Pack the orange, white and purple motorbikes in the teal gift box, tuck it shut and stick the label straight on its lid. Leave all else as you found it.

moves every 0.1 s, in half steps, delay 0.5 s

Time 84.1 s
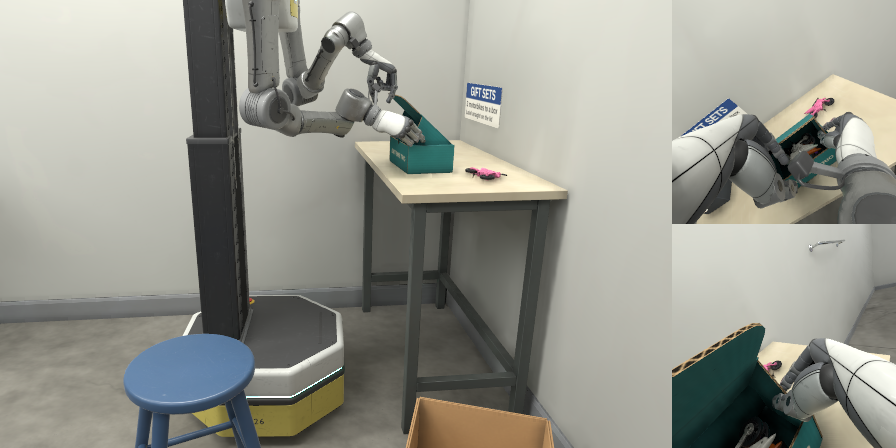C518 R564562652571557541549501413000t517542634i519558635m507549568r489547560e455533593 L537533672499600500401499487011t515469634i517431635m507453580r489457571e468531726

L498516502t501496500i500503501
Lt501496500i500503500
L498504498t501496500
Rt503510497 Lt501496500
Rt503510497 Lt500499500i500502500
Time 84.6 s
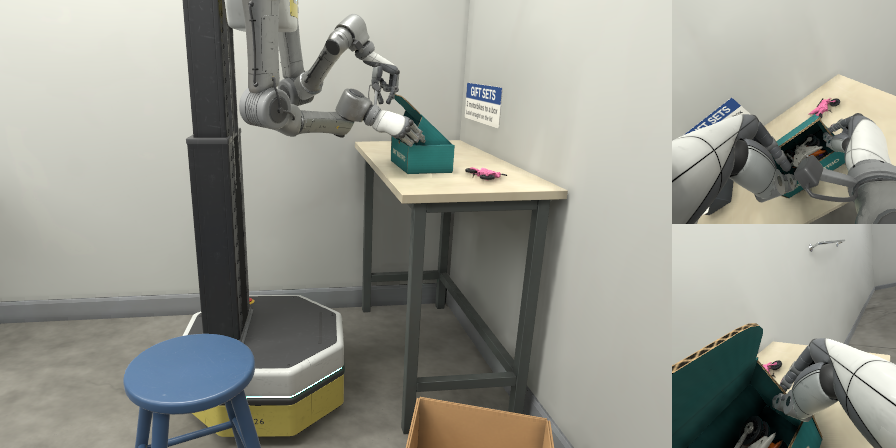C518 R564562652571557541549501413000t517542634i519558635m507549568r489547560e455533593 L539535674500600500401500485000t516462634i518441635m507453580r489457571e465531726

Rt502507498i500494498 Lt501496499i501505499m500500498r500499499
R496496498t501502499i500498499 Lt500496498m500500497r500500497
R494496497t500499500i500501500 Lt501495498i501506498m500500496r500500497
R494494497 Lm500500497r500500497
R491492495i500501500 Lm500500497r500499498
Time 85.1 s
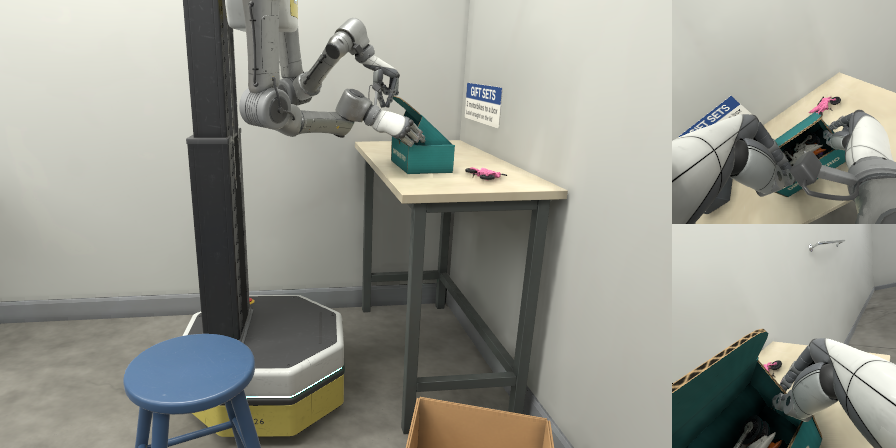C518 R564562652571557541549501413000t517542634i519558635m507549568r489547560e455533593 L539537675500600500401500484000t517457635i518444635m507453580r489457571e464531726

R479484490t500499500i500501500 Lr500499498
R470474482500498500500t500497500i500503500 Li501504499
R471468474498494502500t499494499i499507500m500499503r500498503 Lt501496499
R479466471494490501500t499491498i499510500m500498505r500497507
R495468471487482505500t498488498i498512500m500499508r500497507e501500454
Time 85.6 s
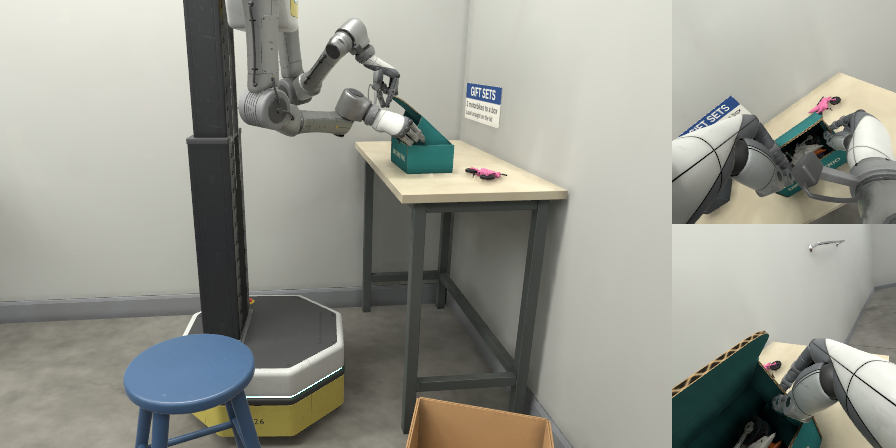C518 R563562652571557541549501413000t517540634i518560635m507549568r489547560e454533593 L540537674500600500401500484000t517458634i518445635m507453576r489457567e464531726

R509470471483474506500t498489500i499512500m500500505r500499506e532500433 Li500503499
R518472470481470506500t498490501i499512501m500500503r500500504e545498425
R520472470481468508500t499491501i500511501m500500502r500500503e544494431
R519470472481468508500t499491500i500511500m500500504e546492437
R521470476481470508500t499490500i500511500e553488440
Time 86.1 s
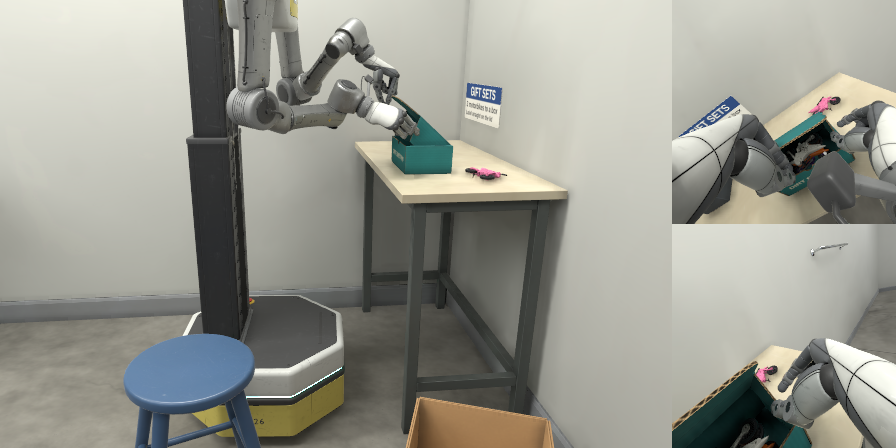C518 R557555647569559542553499415007t516533634i518566635m507547571r489545564e448533587 L539537674500600500401500484000t517458634i519445635m507453574r489456566e464531726

R524472483481470508500t499490500i500511500e563484445
R527472491481470508500t498489500i500511500e570482452
R530474497481470508500t498489500i500510500e577478459 Li501502499
R532474504481470508500t498489500i500510500e583474463
R533476508481470508500t498489500i500510499e588472470 Lt501497499i501500500m500500501
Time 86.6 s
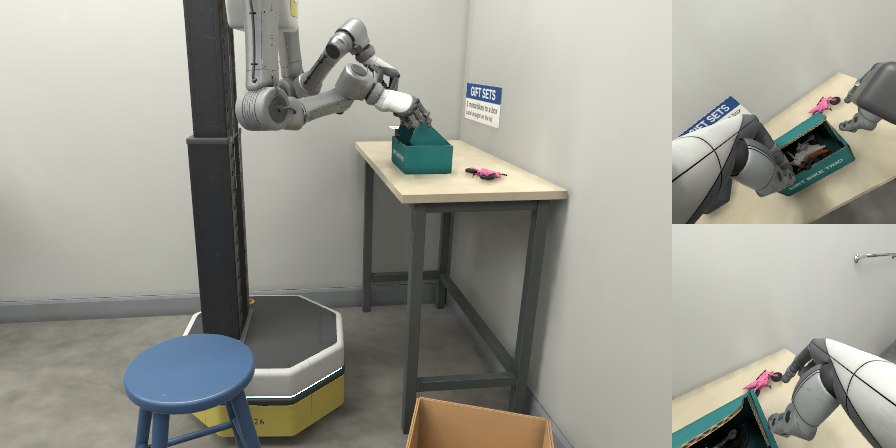C518 R562547638549573548577490436036t513515634i516587636m507547579r489544571e461531566 L539537674500600500401500484000t517458634i518446635m507453574r489456566e464531726

R535478512481470508500t499491499i500509498e589468476 Li500499500m500500502r500500502
R534480518481470506500e589464482 Lm500500503
R533482524481468506500e588462490 Lr500501502
R533488526481468508500e585460498
R531490530481470508500e582458503 Lm500500501r500500501
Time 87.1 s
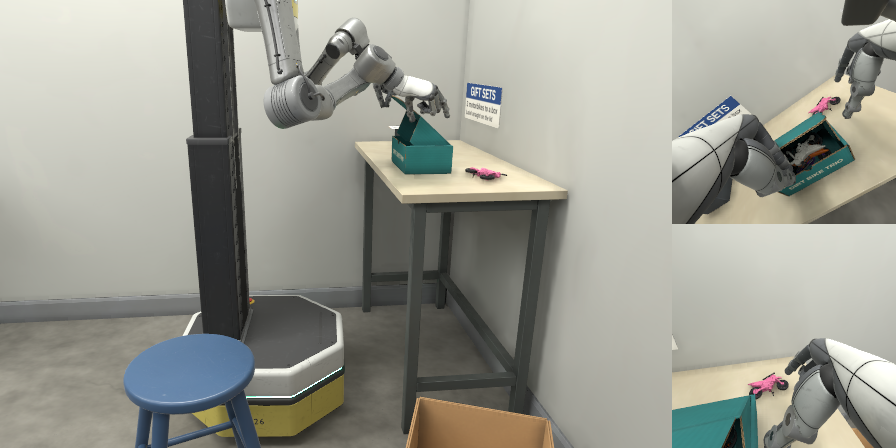C518 R569541637530584545592487463063t510497634i516606636m507547580r489544571e482525555 L539537674500600500401500484000t517459635i519447635m507453574r489456566e464531726

R529492531481470508500
R528494533481470508500
R526498535481470508500
R524500537481470508500
R520504539481470508500
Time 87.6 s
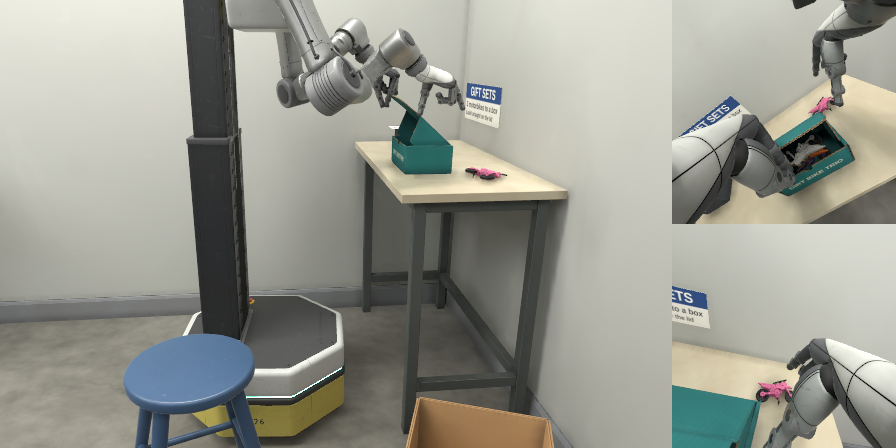C518 R578538643511593535599490494073t509490633i516613634m507547580r489544571e505514553 L539537674500600500401500484000t517459635i519446635m507453576r489456568e464531726

R518506538481470508500
R515510540483470508500 Lt501497498i500498500
R514512540483470506500
R512514540481470506500 Lt501496499i500499500
R510516537481470508500 Lt501495499i500500499m500500499r500500499
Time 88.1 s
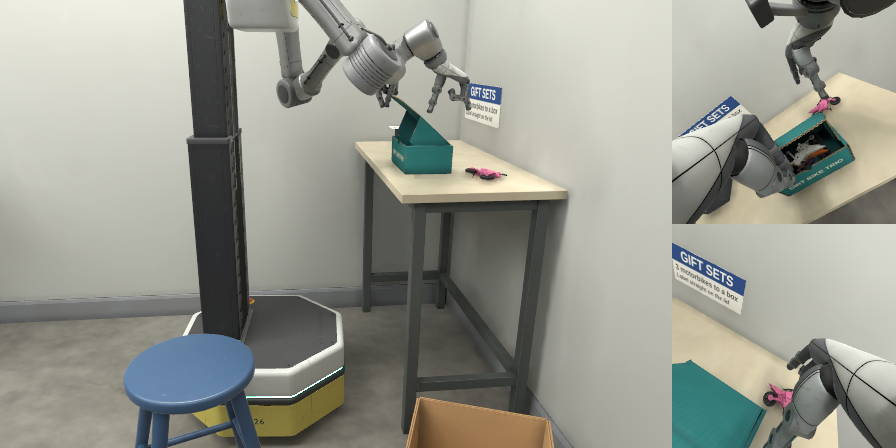C518 R585538650497598520598498521073t509490633i516613634m507547580r489544571e521505557 L539537674500600500401500484000t517459635i519446635m507453577r489456569e464531726

R506520537481468508500 Lm500500498r500500498
R502522536483470506500 Li500499500r500500498
R498522534483470506500 Lm500500498r500500498
R494526532481470508500
R491528529481470508500e521472561 Lt501496498
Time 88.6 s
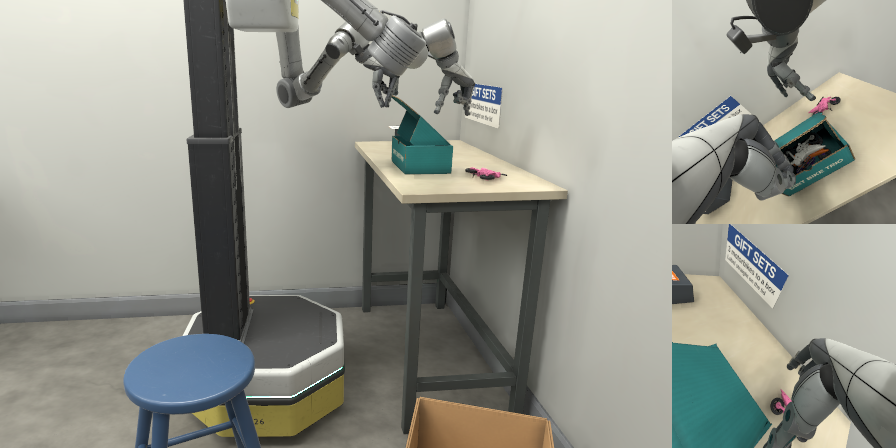C518 R589542661486599497586513549073t509490633i516613634m507547580r489544571e538493571 L539537674500600500401500484000t517460634i519447635m507453577r489456569e464531726

R489530529481470506500e521466559
R489530527481470506500e513472562
R487530527483470506500e506482569
R487532527483470508500 Li500498500
R487532525481470508500 Li500498500
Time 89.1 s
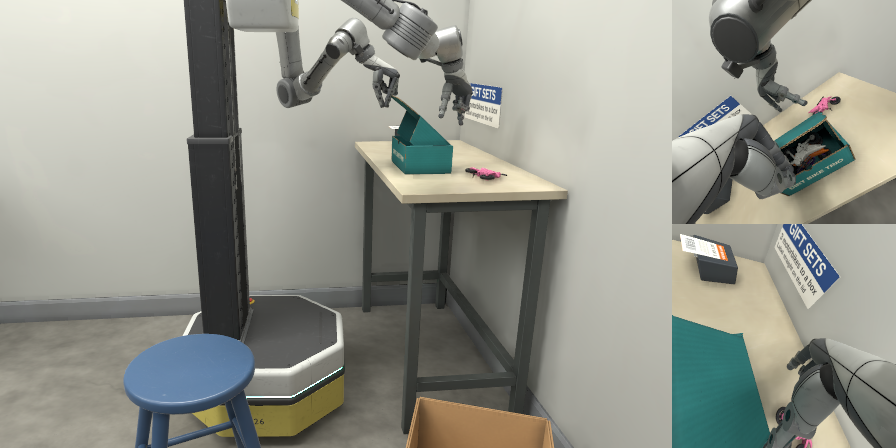C518 R590549669483596477569528567073t509490633i516613634m507547580r489544571e543487584 L539537674500600500401500484000t517459634i519447635m507453574r489456566e464531726

R487526523485474504500 Li500498500
R490518517490480503500 Li500498500
R493508507494490501500 Li500498500
Li500498500
Lt501496499i500498500
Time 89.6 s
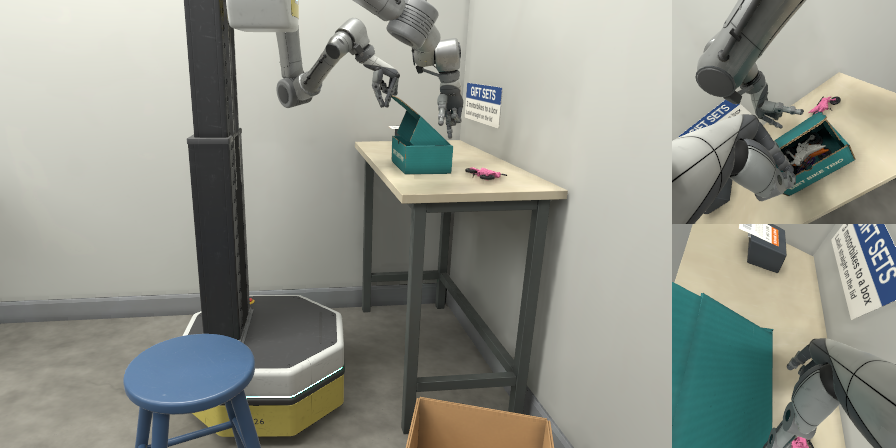C518 R587559677486588454542548577073t509490633i516613634m507547580r489544571e546480606 L539537674500600500401500484000t517460634i519447635m507453574r489456566e464531726

hold
hold
hold
hold
R498498498
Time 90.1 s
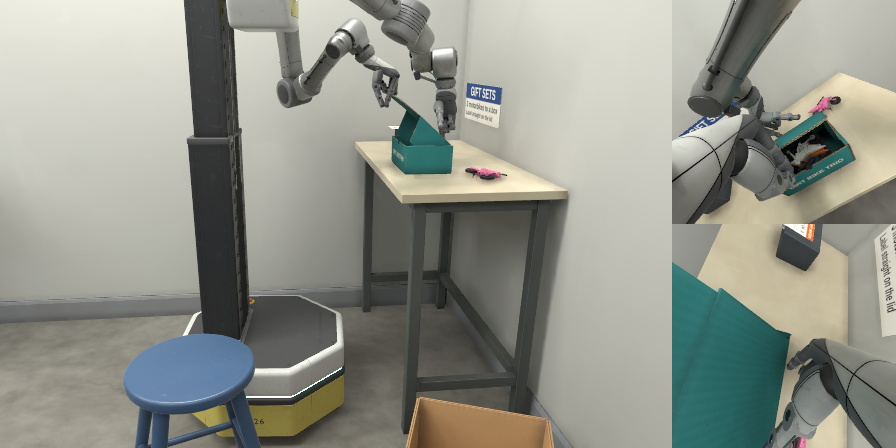C518 R586562680490584446532554578073t509490633i516613634m507547580r489544571e544480613 L539537675500600500401500484000t517460634i519447635m507453574r489456566e464531726

Li500497500
Li500497500
Li500497500
Lt501497499i500498500
Li500498500
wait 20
R495498491502498500500
R490498485504498498500
R488498481504500498500
R490498481504500498500
R490498483504498498500
R488498484504498498500 L496502500
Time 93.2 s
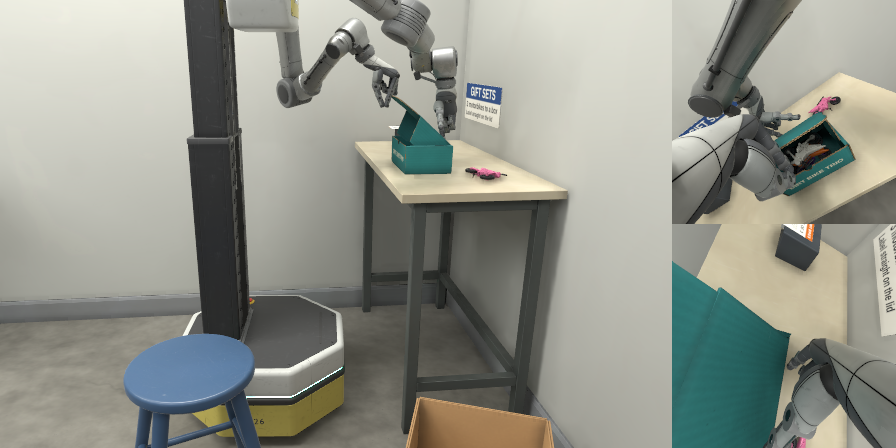C518 R585562679490584446531554578073t509490633i516613634m507547580r489544571e544480612 L539537675500600500401500484000t517460634i520447635m507453574r489456566e464531726

L490516499500508500500
R496498496502500500500i500499501 L484530498500514500500
Ri501498501 L484534498500512500500i500497500
Ri501497501 L486534498
Ri502496502 L488538497i500495501
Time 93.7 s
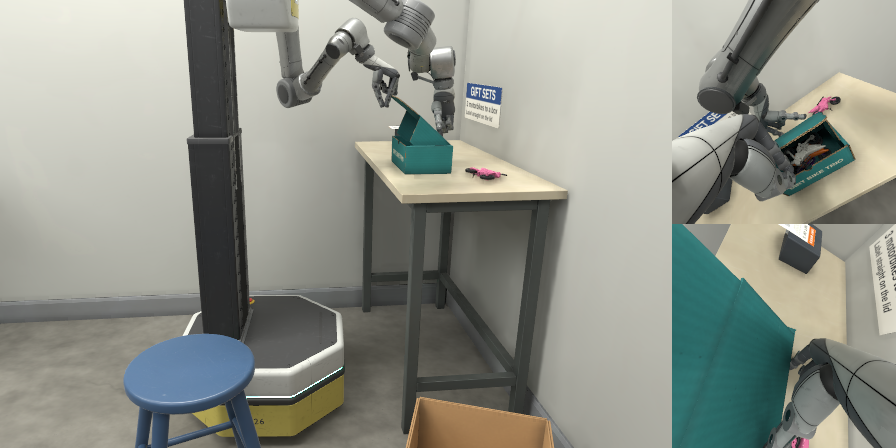C518 R583562675493586450532550581074t509490633i516613634m507547580r489544571e545482603 L539537675500600500401500484000t517460634i520447635m507453574r489456566e463531727

L492544497500500498500i500495501e476496517
Ri503495502 L502544500501498488500e475494523
L512544503501498478500t501495498i499493501
Ri506493503 L520544504501500474500i499492502
Ri507492504 L522542505501500474500t501494498i499491502
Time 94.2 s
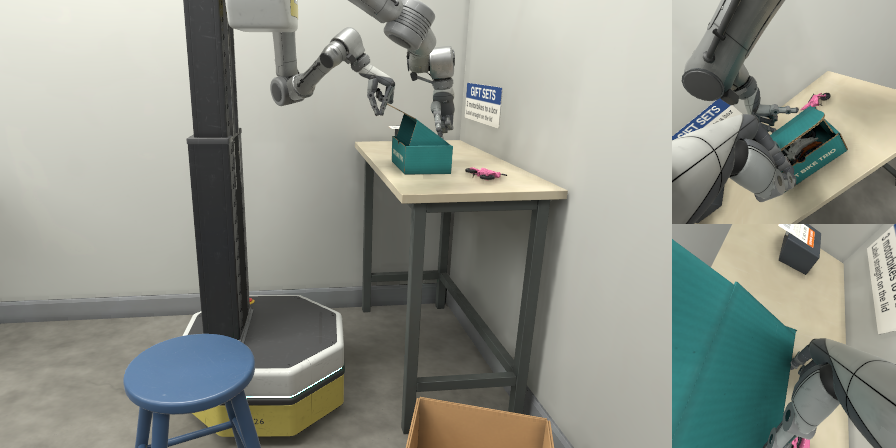C518 R583562675493587451532549581074t509490633i515615633m507547580r489544571e545482602 L535546674501600500400501492000t517461634i520450634m507453573r489456566e456530732

Ri507493503 L524538501501500478500i500493501
L526532501500500482500t501496499i500494501
L528522501499500488500i500495501
Ri502498501 L530514501i500496500e526502503
L528508501499498510500i500496500e538504498
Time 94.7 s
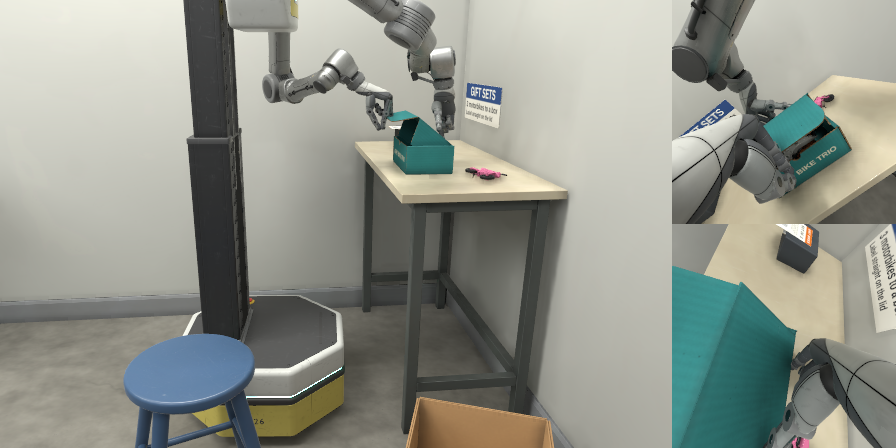C518 R583562675492587451533549581073t509490633i515611634m507547580r489544571e545482602 L539557675520598502402520492000t517462633i520449634m507453574r489456566e448528738

Ri501498501 L522506501498500520500i500496500
Ri501498501 L512502499498500516500i500496500
Li500496500
Ri500499500 Lt501497499i500497500
Li500497500
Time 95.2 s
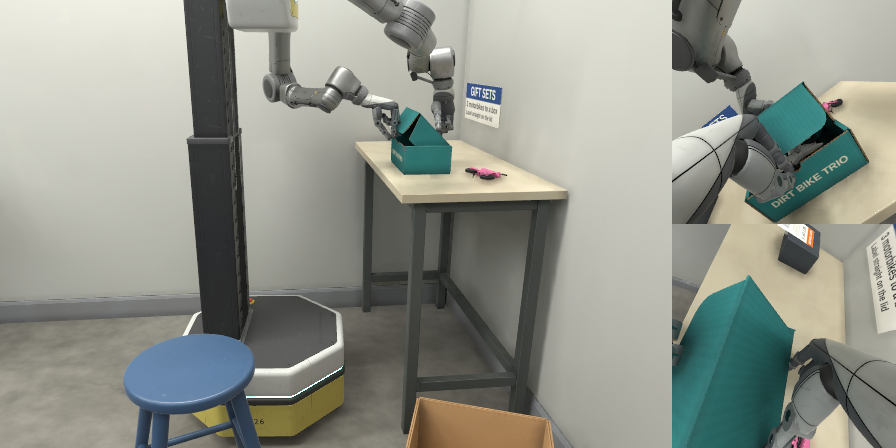C518 R583562675492587451532549581072t509490633i518611635m507547580r489544571e545483602 L546562675528596502404528492000t517460633i520447635m507454573r489456566e450528739

Li500497500
Ri500501500
hold
Lt501496499
hold
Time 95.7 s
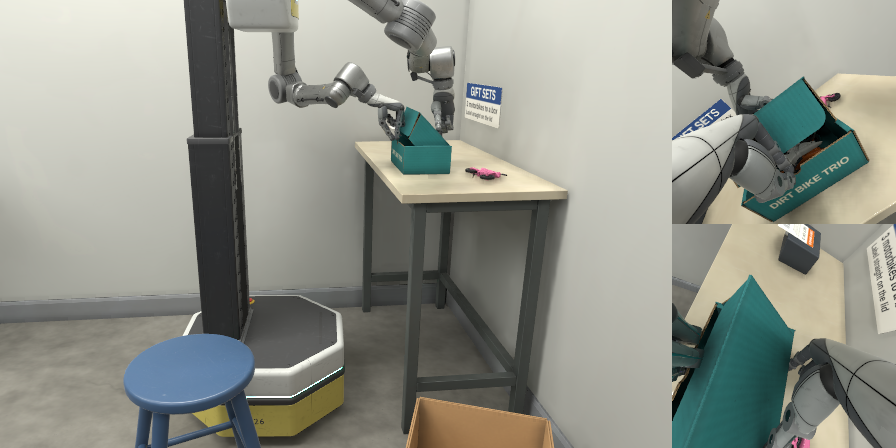C518 R583562675492587451532549581072t509490633i517610635m507547580r489544571e545483602 L548563675520598501402520492000t517460633i520447635m507454573r489456566e455528738

R496498496500500500500i501499500 L498500498500500504500i500497500
R493500491502504500500 L493504495498502518500i499497500
R491500489504508498500 L487508492499504530500i499497500
R491500491504508498500i501501499 L489512493499504526500i500497500
R493500493506506499500 L493516495498502518500i500497500
R493502495508506497500i501504499 L494518497499500510500i500497500
R492502497508506497500i500505498 L494518499i500497500
R492504497508506497500i500505498 L492518499i500497500
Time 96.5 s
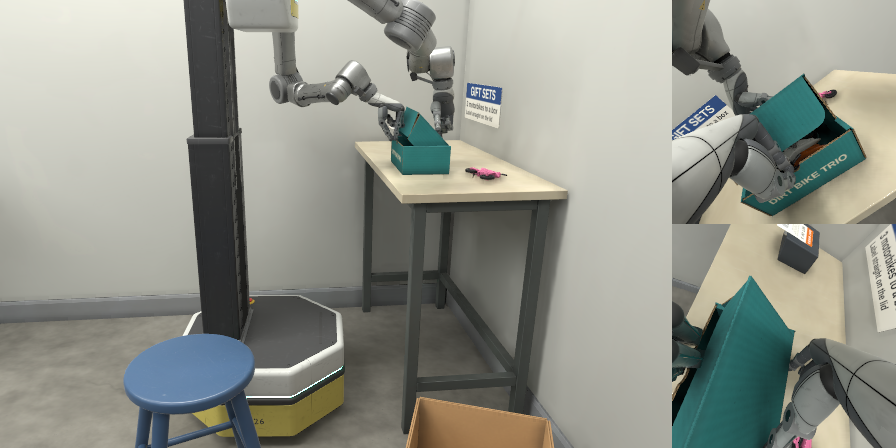C518 R582563674491587452535548581072t509490633i517609635m507547580r489544571e545483599 L546564675508600500401509493000t517460633i520447635m507453573r489456566e457529737

R493504495510508497500i500504498 L490514499i500497500
R493506495513508495500i500505498 L490510497i500497500
R493506495513506495500 L490508497i500497500
R491508493513506493500i500503499 L488504497i500497500e500498504
R493510493515508494500t501504501 L482498498i500497500e495498505
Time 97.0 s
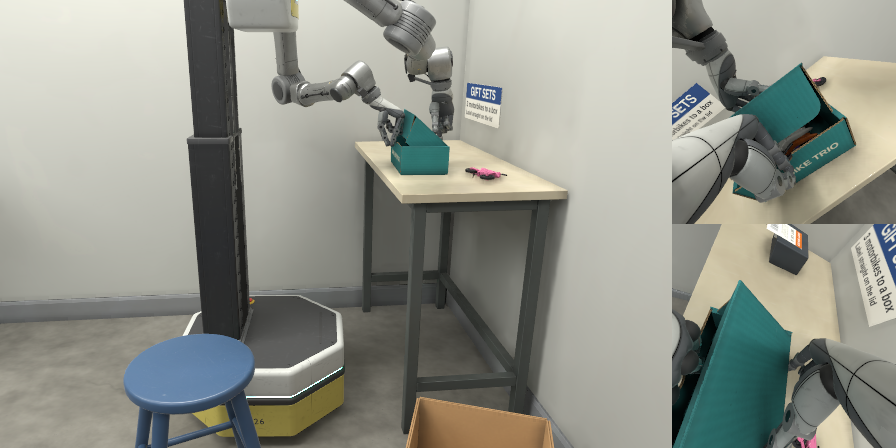C518 R581563673491590458541542581074t509489633i517610635m507547580r489544571e544486595 L544569675501600500400500493000t517460633i520447635m507453573r489456566e458529736

R493514493517506492500t501505502 L474490497i500497500e486500502
R493514491517504492500t501506502i500502499 L466486496i500497500e480500502
R493512491517504492500t501507502 L458480495i500497500e475498503
R495512491517504492500t501507502 L456472495i500497500e472496501
R495512491515502494500t501508502i500503499 L454468495i500497500e472498501
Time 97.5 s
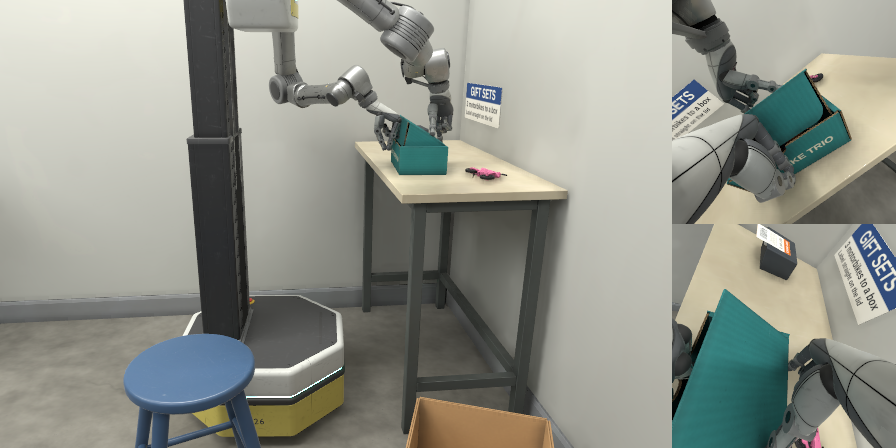C518 R580564673492594468547532582076t508486632i517610635m507547580r489544571e542490588 L541571674500600500400500494000t517460633i520447635m507453573r489456566e455529737

R497510492511500493500 L456464495e474498499
R497510494511500495500i500503499 L462466496i499497500e480498498
R498508496509500495500t501507502i501503499 L474472497i499497500e488500497
L488484499i500497500e496502498
Li500497500e502500498
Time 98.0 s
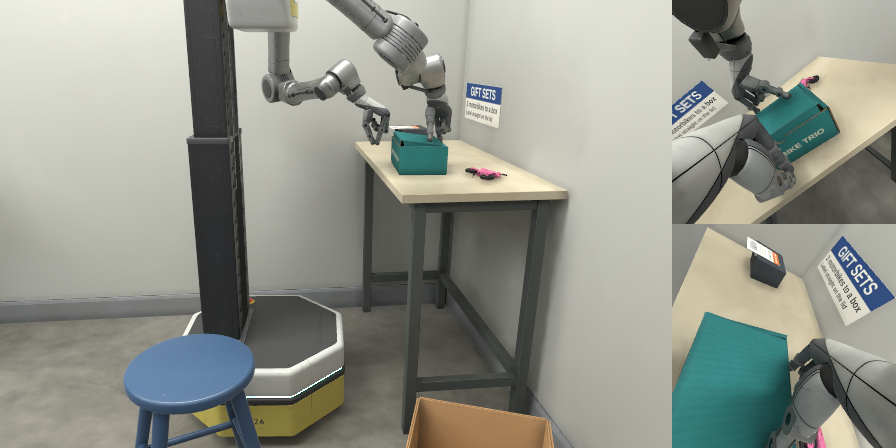C518 R579566673497598480551518584074t509488632i516610635m507547580r489544571e537496580 L530565673501600499400501493000t517460633i520447635m507453574r489456566e447528738

Li500497500
Rt501508502 Li500497500
R498508496 Li500497500
Ri500501500 Li500497500
R498496496t501509502i499496501 L501502522493500495500t500499500i500494501
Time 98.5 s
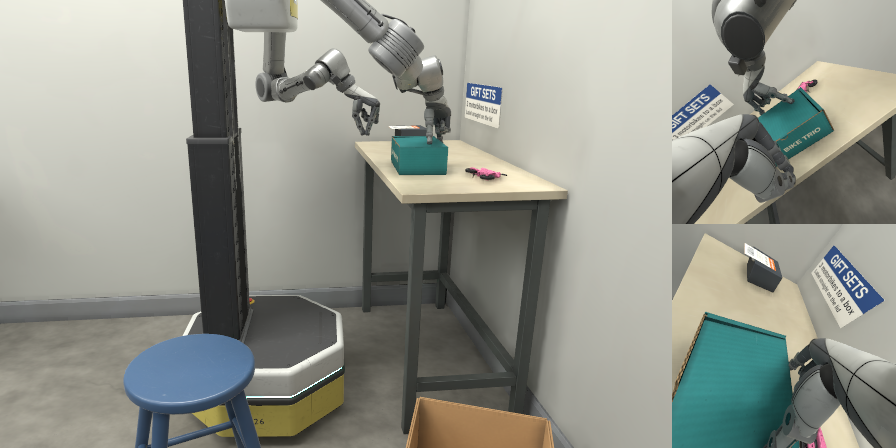C518 R579567673500599484552513584074t509489633i517612634m507547580r489544571e535497578 L525559673500600500400500494000t517460633i520447635m507453574r489456566e444528737

R500478496t502511501i500492501 L507504559481500490500t498509501i498484503m500500503r500500503
R499462494504498498500t502512501i500489501e513482477 L512504588474500485500t497518500i498474502m500500506r500501505e451442607
R493456489504494500500t502510500i500489500 L512502602470498482500t497518500i497474501m500500506r500501505e445426612
R491464471506488501500t502510500i500490500 L512502604470498480500t498511500i498483499r500500503e437422595
R491474453508482501500t502510500i500490500 L512504604474498477500t500503500i499495498e432428567
R491480443510480503500t502511500i500490500 L514506604479496475500i499501498e431442538
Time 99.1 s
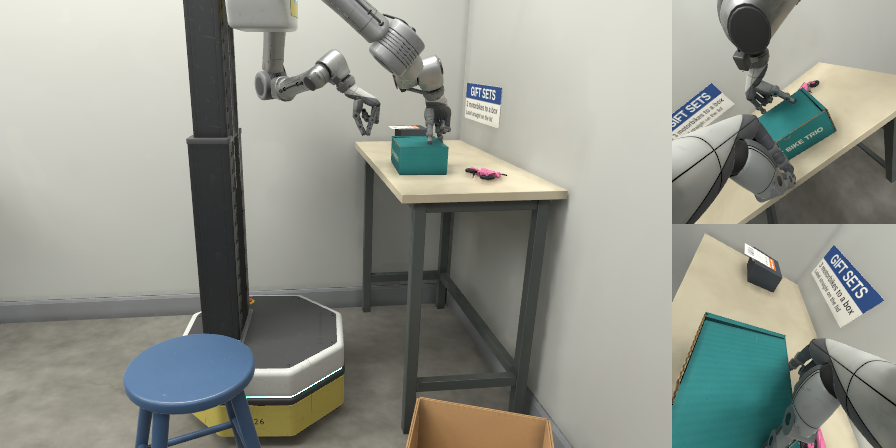C518 R580565672500599485552513584065t510496634i516607635m507547580r489544571e536497577 L526560678504600493400503493000t517462633i520444636m507453575r489456566e440524745

R489482440510480503500t502510500i500489500 L514506604479496475500t500499500i499503499
R489484440510478503500t502510500i500489500 L514506606485496474500i500502500
R489484442510478503500t501508500i500489500 L512506606491494473500t500499500
R490484445510480503500t501507500i500494500 L512508606495492473500t500499500i500501500
R492486451508482503500t501507500i500494500 L512508604497492473500
